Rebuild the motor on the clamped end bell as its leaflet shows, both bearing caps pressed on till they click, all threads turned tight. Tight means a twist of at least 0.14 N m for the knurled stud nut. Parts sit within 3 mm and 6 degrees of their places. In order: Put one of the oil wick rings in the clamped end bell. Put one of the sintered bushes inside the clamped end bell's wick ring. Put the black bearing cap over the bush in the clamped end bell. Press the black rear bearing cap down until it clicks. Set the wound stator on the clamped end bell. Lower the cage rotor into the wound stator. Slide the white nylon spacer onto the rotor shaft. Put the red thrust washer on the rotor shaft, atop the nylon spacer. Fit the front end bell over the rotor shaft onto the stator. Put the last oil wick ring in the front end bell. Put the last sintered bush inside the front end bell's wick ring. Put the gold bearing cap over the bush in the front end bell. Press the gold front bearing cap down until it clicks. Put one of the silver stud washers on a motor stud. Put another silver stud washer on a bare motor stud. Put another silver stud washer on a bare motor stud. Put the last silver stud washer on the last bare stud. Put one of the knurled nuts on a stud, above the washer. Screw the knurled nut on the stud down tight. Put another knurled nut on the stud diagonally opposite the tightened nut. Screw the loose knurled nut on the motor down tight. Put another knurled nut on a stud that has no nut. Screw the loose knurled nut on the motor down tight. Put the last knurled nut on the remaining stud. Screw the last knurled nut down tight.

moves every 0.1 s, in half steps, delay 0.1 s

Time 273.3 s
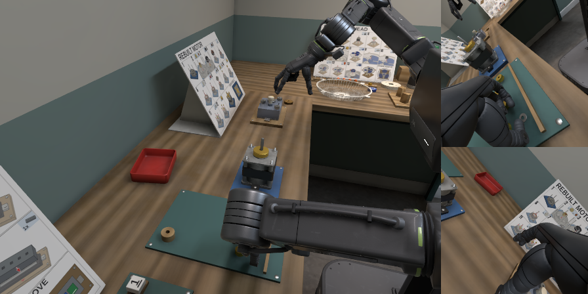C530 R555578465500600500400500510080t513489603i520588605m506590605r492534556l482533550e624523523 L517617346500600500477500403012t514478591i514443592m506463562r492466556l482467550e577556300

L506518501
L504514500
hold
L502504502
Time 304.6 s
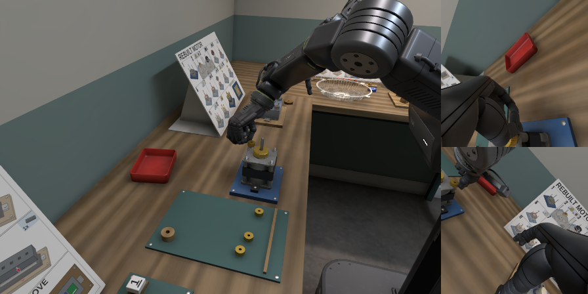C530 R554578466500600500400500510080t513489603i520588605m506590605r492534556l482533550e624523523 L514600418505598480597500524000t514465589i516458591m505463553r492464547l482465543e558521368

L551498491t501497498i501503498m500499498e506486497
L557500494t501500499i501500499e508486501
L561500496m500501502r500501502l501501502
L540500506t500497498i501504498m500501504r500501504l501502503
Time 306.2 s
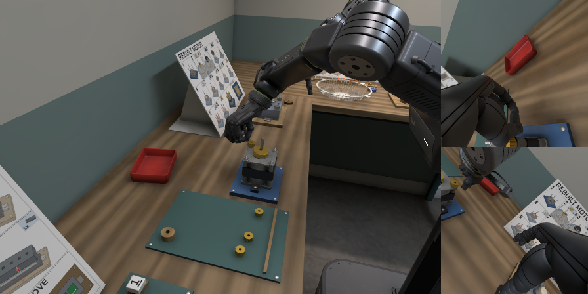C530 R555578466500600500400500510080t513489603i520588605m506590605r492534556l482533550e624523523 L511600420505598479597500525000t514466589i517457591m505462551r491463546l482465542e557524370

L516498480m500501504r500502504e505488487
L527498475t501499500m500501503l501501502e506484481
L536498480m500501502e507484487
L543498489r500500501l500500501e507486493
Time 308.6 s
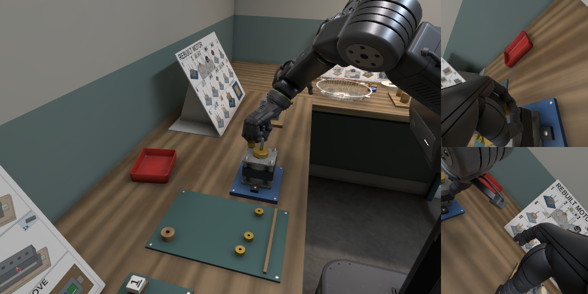C530 R555578465500600500400500510080t513489603i520588605m506590605r492534556l482533550e624523523 L522600420505598479597500525000t514465589i516457590m506463555r492465549l482466544e559520370

L461500472m500500498
L501498468i504517487r500500499
L529498477t503487492i503513491m500500498r500499498l500499498
L543498489t501493495i502508494m500500498
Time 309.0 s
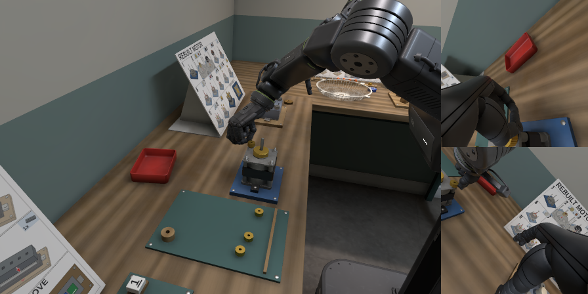C530 R554578466500600500400500510080t513489603i520588605m506590605r492534556l482533550e624523523 L513600418505598480597500525000t515464590i516457591m506462553r492464548l482465543e557522368

L555498492t500499498i501504498m500500498
L561496494t500501499i501501499m500499499
L563498497m500500502r500501502l501501502e510484505
L540500506t499503500i500499500m500500503r499501501l500500502e506492515
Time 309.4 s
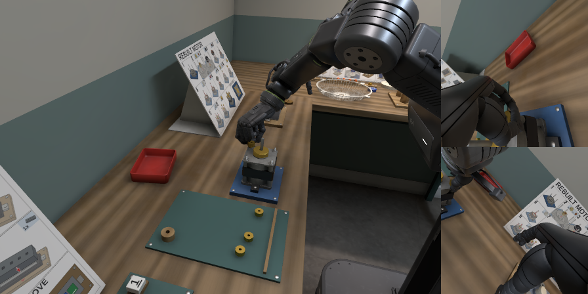C530 R555578466500600500400500510080t513489603i520588605m506590605r492534556l482533550e624523523 L521600418504598480597501524000t515465589i517456591m506462551r492463546l481464542e559519368

L500500518t499509501i498494501m500502506r500502504l501501503e499508526
L472500521502492500500t499515502i497487500m500501507r500502506l501502504e493520531
L466498516502482500500t499515502i497486500r500501504l501502506e496518536
L473498507500472500500m500500505e504506537
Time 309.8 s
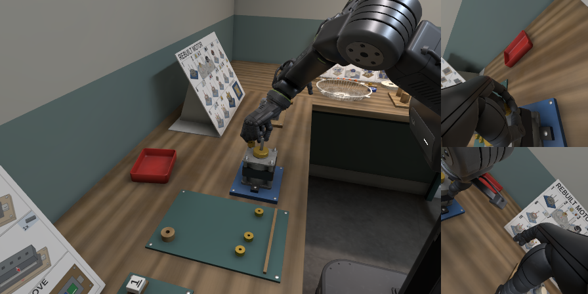C530 R555578465500600500400500510080t513489603i520588605m506590605r492534556l482533550e624523523 L522600420505598479597500525003t514472590i516450592m506464557r492465550l482466545e559520370

L478494498500466500500t500504500r500500502e508500535
L485492486500464500500i500499500e505500525
L497492474500464500500i500501500e503498510
L505494468500470502500t500499500m500500501r500500502e504494500
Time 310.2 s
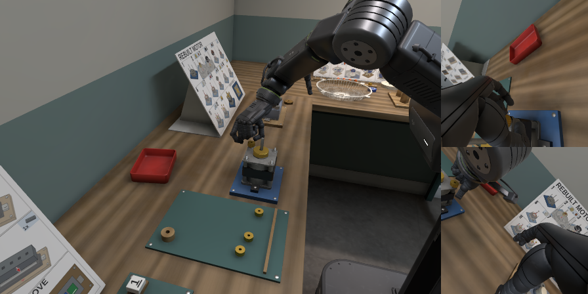C530 R555578466500600500400500510080t513489603i520588605m506590605r492534556l482533550e624523523 L518600421509598481591500542017t514482591i514439592m506464562r492466553l482467549e560520376

L511496469e503492492
L513498477500492500500t500499500i500501500e503494490
L510500483
L507500487
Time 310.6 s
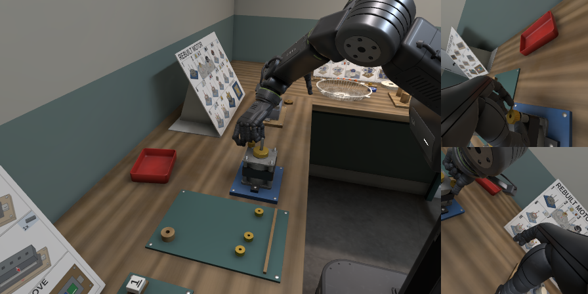C530 R555578466500600500400500510080t513489603i520588605m506590605r492534556l482533550e624523523 L519599417511598482585500553016t514481591i514441592m506464562r492466555l482467550e560519375

hold
hold
hold
hold
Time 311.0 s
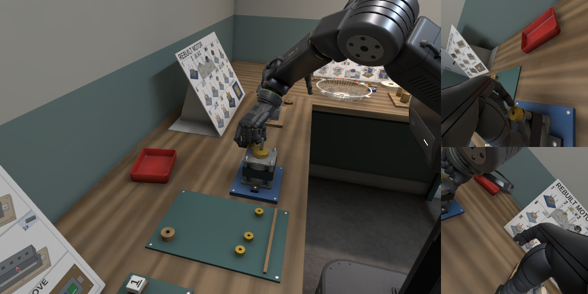C530 R555578466500600500400500510080t513489603i520588605m506590605r492534556l482533550e624523523 L520599415511598482585500553015t514480591i514441592m506464563r492466555l482467550e560518374

Lt501496500i501505500
hold
Lt501496500i501505500
Lt500497500i500505500
Li500505500
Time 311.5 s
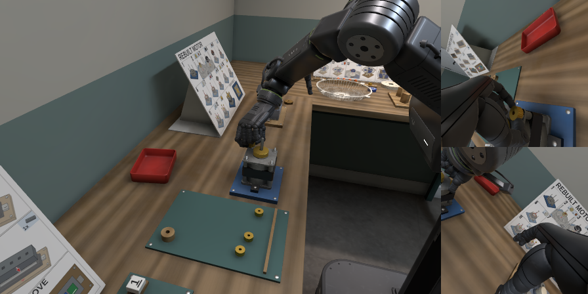C530 R555578466500600500400500510080t513489603i520588605m506590605r492534556l482533550e624523523 L520599415511598482585500553009t515477591i515446592m506464563r492466555l482467550e560518374

Lt499503500i500505500
Lt500495497i501506496m500500499r500500499
L502498498t502487494i503512492m500500497r500500497l500500498
Lt502481491i504517488
Li503516489m500500497
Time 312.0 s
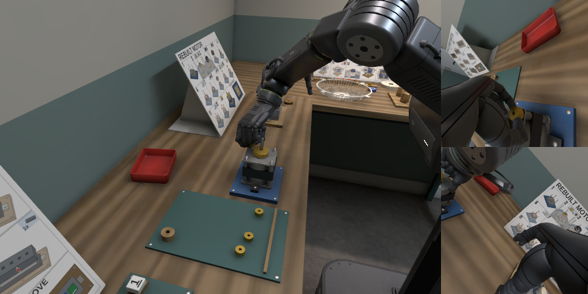C530 R555578465500600500400500510080t513489603i520588605m506590605r492534556l482533550e624523523 L520599415511598482585500553007t515475590i516449592m506464561r492466554l482467549e560518374

Lt501482490i502519488m500500497r500500498l501500498
Lt502482490r500500498
Lm500500497r500500498l501500498
Lr500500498l500500498
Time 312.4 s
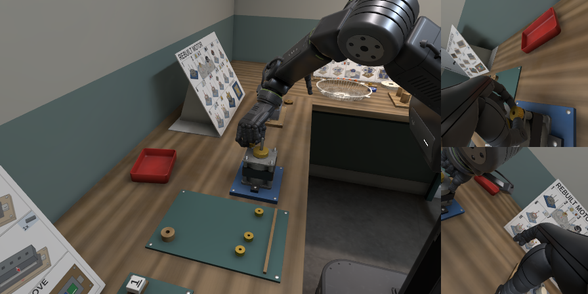C530 R555578465500600500400500510080t513489603i520588605m506590605r492534556l482533550e624523523 L520599415511598482585500553006t514475591i516449592m506464557r492466551l483467546e560518374

hold
Lm500500498r500500498l500500498
L502498500500502500500
L502498500500512500500
L502498500500524500500m500499498r500499499l500499499
L500498500500534500500
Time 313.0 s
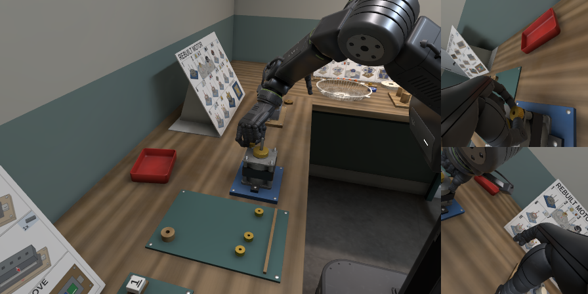C530 R555578465500600500400500510080t513489603i520588605m506590605r492534556l482533550e624523523 L520599415511598482585500552006t515475591i516449592m506463554r492466549l482467544e561518374

L500498500502538500500
L500498500502540500500
L500498500500540500500i504519487r499499499l500499499
L500498500500540500500e503490476
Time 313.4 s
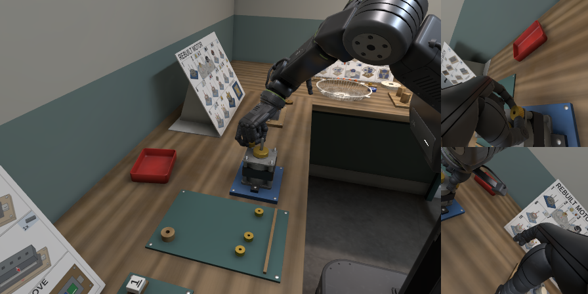C530 R555578465500600500400500510080t513489603i520588605m506590605r492534556l482533550e624523523 L520599415507598480594500534006t516475591i515449593m506462553r492465548l482466543e561517370

L500498500500540500500
L500498500500540500500
L500500500500540500500e494506463
L500500502500540500500e489516455
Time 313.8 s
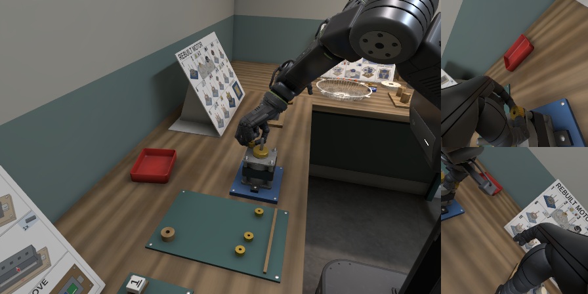C530 R555578465500600500400500510080t513489603i520588605m506590605r492534556l482533550e624523523 L519599415501598479600500509006t517475591i515449593m506462553r491464547l482465542e561515364

L500500502500540500500
L502500502500540500500e487522452
L502500502500538500500e485528450
L502500502500528500500
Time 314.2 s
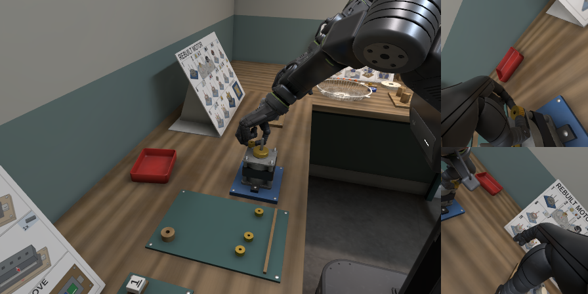C530 R555578465500600500400500510080t513489603i520588605m506590605r492534556l482533550e624523523 L519599415497598479599501490006t518475590i515449593m506462553r491464547l482465542e560517358

hold
Lt496482490i504519485r500499500
L502500502
hold
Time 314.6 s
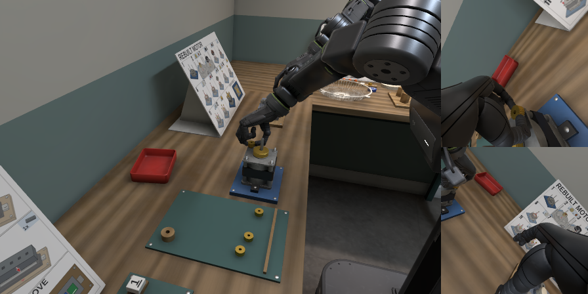C530 R555578465500600500400500510080t513489603i520588605m506590605r492534556l482533550e624523523 L519599415495598479598501478006t519475590i515449593m506462553r491464547l482465542e558520353

hold
L502498500500500500500
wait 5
Lt495482490i504520484
hold
Lt497487494i503515490
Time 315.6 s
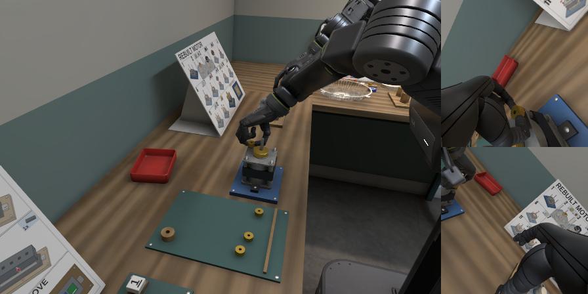C530 R555578465500600500400500510080t513489603i520588605m506590605r492534556l482533550e624523523 L519599415495598479598501478006t518475591i515449593m506462553r491464547l482465542e559520353

Lt500496499i501505498
Lt502501500i500499500
Lt502502500i500498500
Lt501502500i500498500
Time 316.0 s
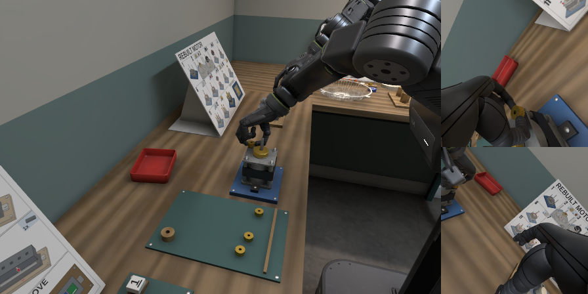C530 R555578465500600500400500510080t513489603i520588605m506590605r492534556l482533550e624523523 L519599415495598479598501478008t518476591i515448593m506462553r491464547l482465542e559520353

L502500498t500503500i500498500
Lt499506500i499493499m500500502r500500501l500500501
Lt497504500m500500505r500502503l500501503
Lt496501500i499496499m500502506r500502506l501502505
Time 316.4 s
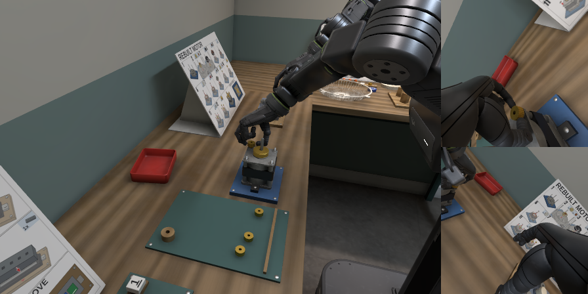C530 R555578465500600500400500510080t513489603i520588605m506590605r492534556l482533550e624523523 L519599415495598479598501478017t518481591i514442593m506463555r491464548l482465543e559520353

Li500499499m500501506r500501503l500501503
Lm500500505l501502503
Lr500500502l500501502
Lr500500502l501501502
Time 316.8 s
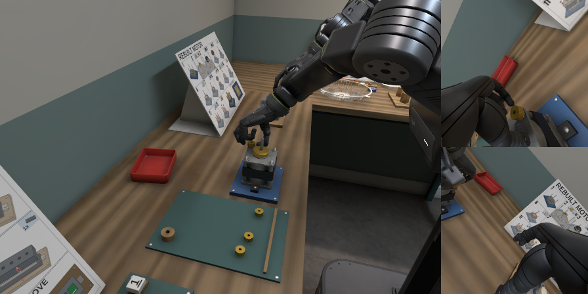C530 R555578465500600500400500510080t513489603i520588605m506590605r492534556l482533550e624523523 L519599415495598479598501478016t515480591i514441592m506464561r491465551l482467547e559520353

hold
Lr500500502l500500501
Ll500500501
hold
L502492500r500501501
L502480500
L502462500500500498500
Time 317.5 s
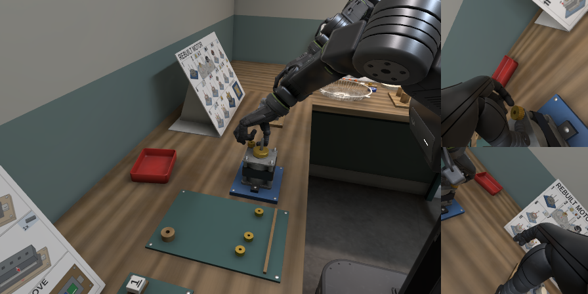C530 R555578465500600500400500510080t513489603i520588605m506590605r492534556l482533550e624523523 L519598415495598479598501478016t515480591i514441592m506463562r492466555l482468550e559519353

L502444498
L500426486502500500500
L498414464504498500500e531470451
L497434433506494501500e532480427
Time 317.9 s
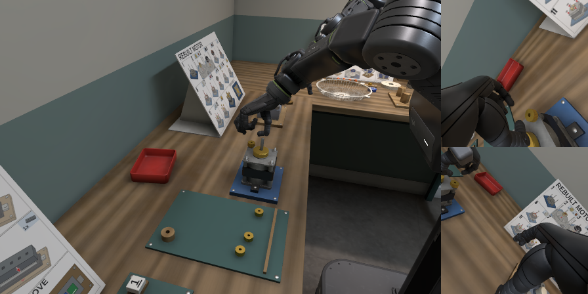C530 R555578466500600500400500510080t513489603i520588605m506590605r492534556l482533550e624523523 L519589414495598480598500478016t515480591i514441592m506463562r492466555l482468550e561517350

L496476405508492499500e526500408
L494520389508490497500e514538391
L491546382508490497500e508562386
L491560382508490499500e511582382
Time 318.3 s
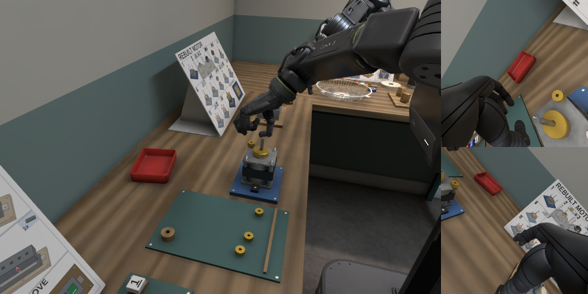C530 R555578465500600500400500510080t513489603i520588605m506590605r492534556l482533550e624523523 L518586400497599484598501482016t515480591i514441592m506463562r492466555l482468550e565516336

L492562385508490499500e517596383
L494564385508490499500e526604388
L495562383508490499500e539600396
L495564383508490499500e551602401
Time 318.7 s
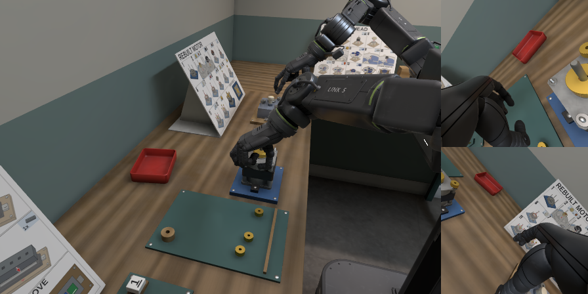C530 R555578465500600500400500510080t513489603i520588605m506590605r492534556l482533550e624523523 L516596381498599489599501488016t515480591i514441592m506463562r492466555l482468550e568531316

L492564385510490499500e560602410
L495562397510490499500e560590426
L495556413508490499500e554568444
L497548435508490501500e540548464
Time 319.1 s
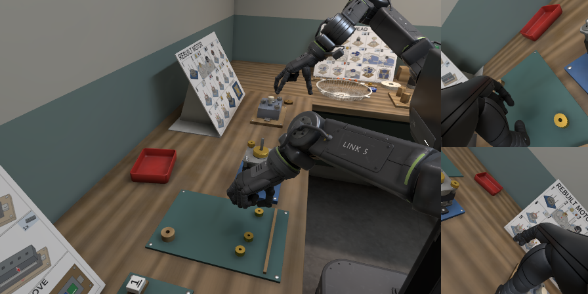C530 R555578465500600500400500510080t513489603i520588605m506590605r492534556l482533550e624523523 L515607363500600495600500493016t515480591i514441592m506463562r492466555l482468550e577547301

L499540458508490501500
L501528476506492501500
hold
L502504496
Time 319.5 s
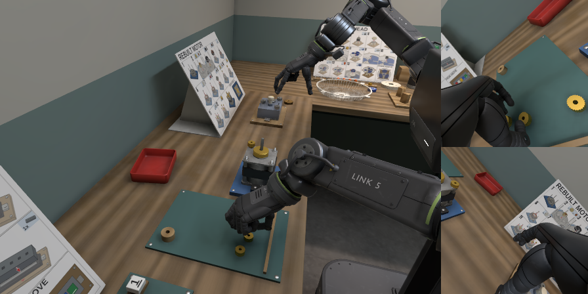C530 R555578465500600500400500510080t513489603i520588605m506590605r492534556l482533550e624523523 L514613356500600499600500498016t515480591i514441592m506463562r492466555l482468550e583554296

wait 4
L502498502
L502498504
hold
hold
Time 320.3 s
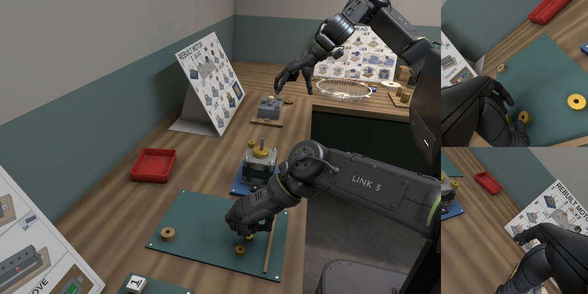C530 R555578465500600500400500510080t513489603i520588605m506590605r492534556l482533550e624523523 L514613356500600500600500499016t515480591i514441592m506463562r492466555l482468550e583554296

hold
L502500500
L502506500
L502516500
L502524500
